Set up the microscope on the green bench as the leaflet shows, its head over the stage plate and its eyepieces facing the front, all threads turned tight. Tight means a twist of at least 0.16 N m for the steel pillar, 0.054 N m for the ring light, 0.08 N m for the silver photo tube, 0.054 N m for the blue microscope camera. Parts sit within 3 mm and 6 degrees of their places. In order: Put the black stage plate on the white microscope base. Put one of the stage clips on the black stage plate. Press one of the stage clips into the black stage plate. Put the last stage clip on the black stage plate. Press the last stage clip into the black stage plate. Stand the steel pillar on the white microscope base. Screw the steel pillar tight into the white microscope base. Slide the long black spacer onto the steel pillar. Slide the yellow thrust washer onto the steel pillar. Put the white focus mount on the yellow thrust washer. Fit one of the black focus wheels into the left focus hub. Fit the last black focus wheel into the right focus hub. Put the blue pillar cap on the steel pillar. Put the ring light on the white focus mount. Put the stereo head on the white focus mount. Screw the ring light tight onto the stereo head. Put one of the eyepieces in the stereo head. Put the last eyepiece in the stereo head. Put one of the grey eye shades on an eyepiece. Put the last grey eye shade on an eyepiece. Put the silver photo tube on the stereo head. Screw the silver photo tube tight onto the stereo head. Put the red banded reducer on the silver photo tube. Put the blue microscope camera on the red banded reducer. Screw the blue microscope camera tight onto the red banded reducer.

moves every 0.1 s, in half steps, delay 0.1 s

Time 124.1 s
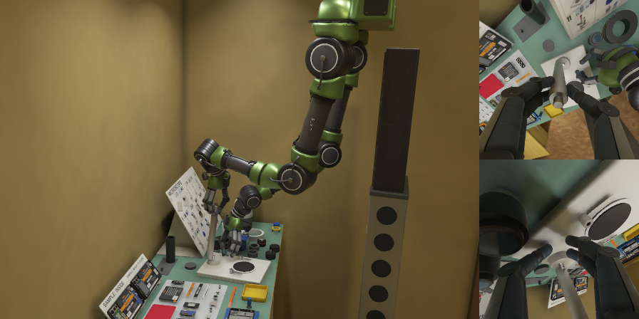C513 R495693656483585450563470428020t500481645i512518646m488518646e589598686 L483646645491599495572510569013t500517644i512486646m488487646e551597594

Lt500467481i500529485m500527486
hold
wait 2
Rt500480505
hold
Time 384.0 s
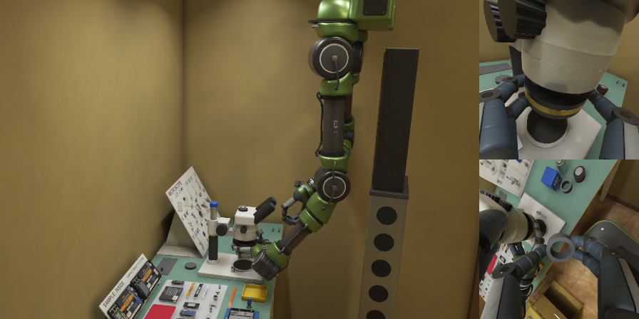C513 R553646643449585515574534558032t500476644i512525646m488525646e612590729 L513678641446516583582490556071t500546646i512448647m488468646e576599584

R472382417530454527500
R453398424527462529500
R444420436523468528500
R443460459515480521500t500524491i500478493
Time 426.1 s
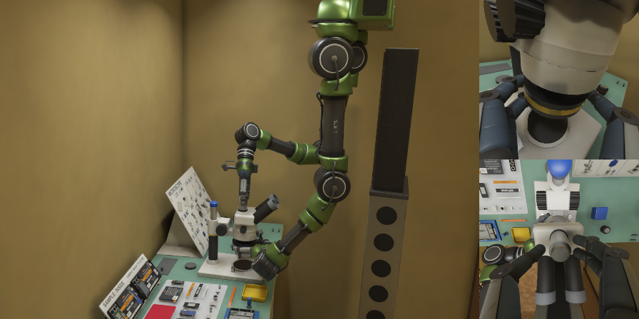C513 R509633641497600503484496599042t500470645i512529647m488529647e588598684 L513678641446516583582490556071t500545645i512447646m488468645e577599584

R504498501500434500500
R502498501500456500500
hold
hold
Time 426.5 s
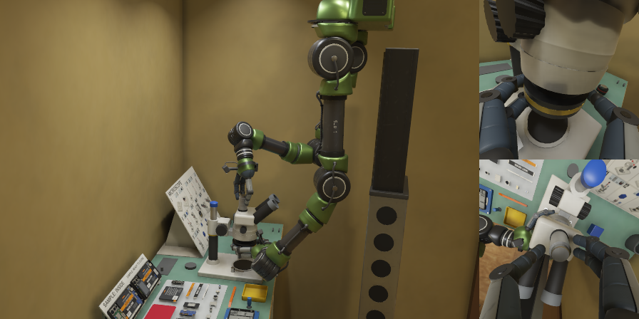C513 R509632641496600502460496592042t500470645i512529647m488529647e584597683 L513678641446516583582490556071t500545645i512447646m488468645e577599584

hold
hold
Rt500505500i500495500m500494500
hold
Rt500505500i500495500m500494500
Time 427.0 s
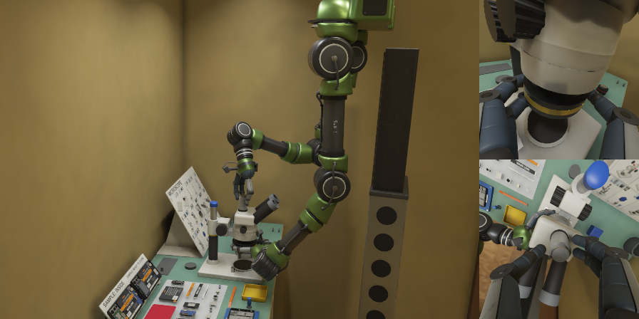C513 R509632641497600502460496592035t500473645i512526647m488525647e584597683 L513678641446516583582490556071t500545645i512447646m488468645e577599584

Rt500505500i500495500m500494500
Rt500505500i500495500m500494500
Rt500505500i500495500m500494500
Rt500500499i500495500m500499500
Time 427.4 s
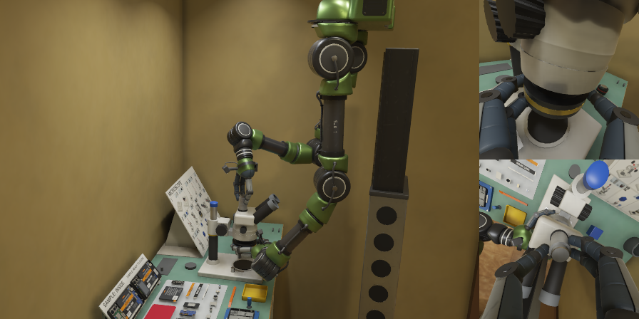C513 R509632641497600502460496592025t500478645i512520647m488520647e584597683 L513678641446516583582490556071t500545645i512447646m488468645e577599584

Rt500503499i500498499m500497499
Rt500507497i500495498m500493497
Rt500512496i500493497m500490496
R504498501500514500500t500509497i500494498m500493497
R502498501500538500500m500493498
R502498501500566500500t500508498
R502498501498590499500
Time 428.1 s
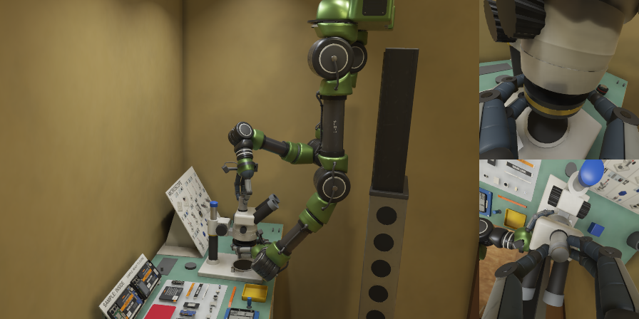C513 R509633641498600503477496597024t500478645i512520646m488519647e586597683 L513678641446516583582490556071t500545645i512447646m488468645e577599584

R502498501498604501500
R502498501498612501500
R502498501498606501500t500509498
R502498501498596501500t500510497i500493498m500492497
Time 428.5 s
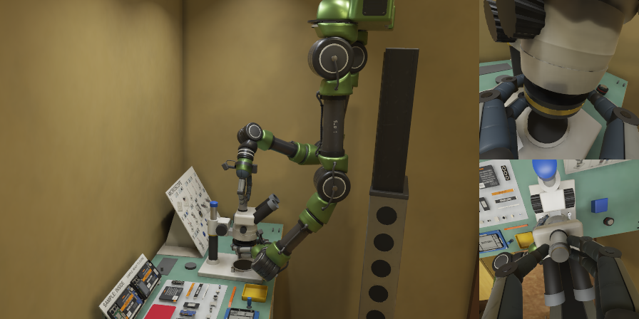C513 R509633642500600503544497590024t500478645i512520646m488519647e594599686 L513678641446516583582490556071t500545645i512447646m488468645e577599584

R502498501498572501500t500511497m500491497
R502498501499542502500
Rt500512496i500492497m500490497
hold
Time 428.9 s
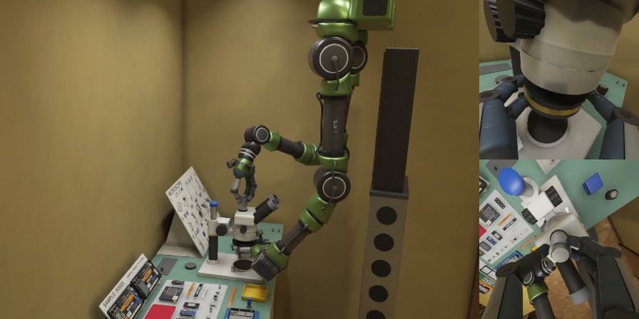C513 R509633642500600503565498576024t500479645i512520646m488519647e597599686 L513678641446516583583490556071t500545645i512447646m488468645e576599584

hold
Rt500509497i500494498m500492498
Rt500503499i500498499m500497499
Rt500499500i500501500m500501500
Rt500498500i500502500m500502500
Rt500497500i500503500m500503500
Rt500496500i500504500m500504500
Rt500493500i500506500m500507500
Rt500495500i500506500
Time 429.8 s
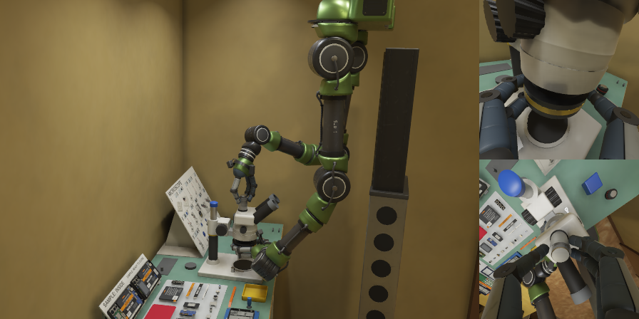C513 R509632642500600503565498576032t500474645i512524646m488524647e597599686 L513678641446516583583490556071t500545645i512447646m488468645e576599584

hold
hold
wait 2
R504498501500498500500
R504498501500486500500
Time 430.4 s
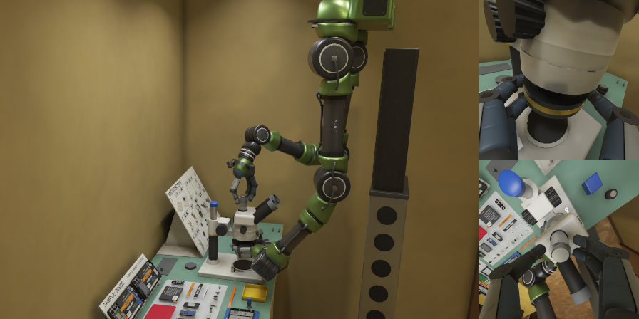C513 R509632642500600503565498576041t500470645i512529646m488529647e597599686 L513678641446516583583490556071t500545645i512447646m488468645e576599584

R504498501500468500500
R504498499500442500500
R502500499502422501500
R502500501502406501500
